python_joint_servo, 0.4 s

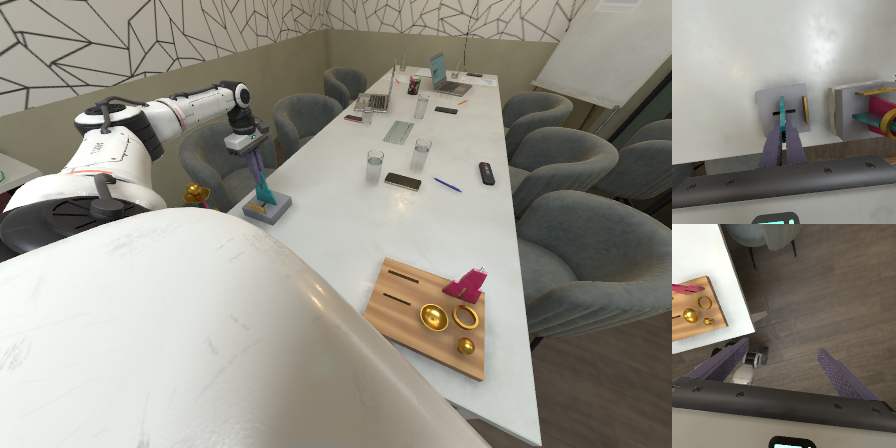R joints 113 58 -94 92 -77 105 -145, 465 -345 343, 0 0 -100, 0 -100 0, 128. L joints 53 83 -56 55 89 -85 -96, 353 707 145, 0 -1 -100, -92 -39 0, 7. Torso joints 378. Base. Head 48 47. Camera 123 60 597, 46 51 -73, 75 -67 0
right.servo_j([1.971, 1.016, -1.647, 1.604, -1.347, 1.827, -2.531])
right.gripper.move(0.128)
left.servo_j([0.929, 1.450, -0.982, 0.965, 1.548, -1.488, -1.672])
left.gripper.move(0.007)
torso.move(0.378)
base.move(0.000, 0.000, 0.000)
head.move(0.842, 0.817)

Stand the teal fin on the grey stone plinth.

right.servo_j([1.971, 1.014, -1.647, 1.603, -1.347, 1.827, -2.531])
left.servo_j([0.931, 1.434, -0.982, 0.945, 1.540, -1.493, -1.678])
left.gripper.move(0.017)
